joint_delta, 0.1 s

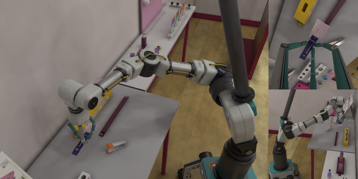R joints 131 -1 -95 53 108 -98 -102, 775 63 90, 1 -2 -100, -92 40 -2, 22, tips 0 -30 201, 10 5 199, -10 5 199. Torso joints 110. Base. Camera 546 689 947, 0 -74 -68, -100 3 -4

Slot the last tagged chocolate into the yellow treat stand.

R509480502464484455332485t500507499i500495499m499495499 B500500500
